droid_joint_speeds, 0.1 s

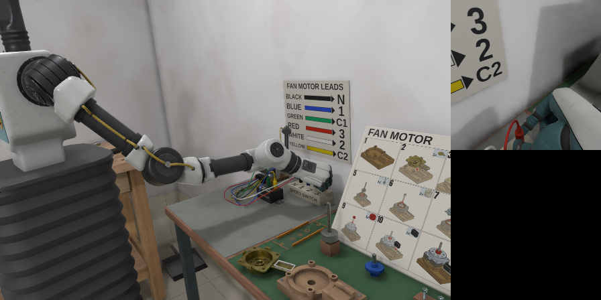R joints 29 23 54 -8 -37 86, 629 -511 62, 61 15 -78, 32 -95 6, 1, tips 16 35 124, 16 58 127, 7 45 63, -10 43 56, -22 42 51. Torso joints 429. Base. Camera -238 -1082 480, 62 74 -26, 74 -66 -12

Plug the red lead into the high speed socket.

[0.02, -0.03, -0.10, -0.06, 0.08, 0.04, 1.00, 0.000, 0.011, -0.010, 0.000, -0.020, -0.010, 0.000, 0.000, 0.000, 0.000, 0.000, 0.000, 0.000, 0.000, 0.000, 0.000, 0.000, 0.000, 0.00]
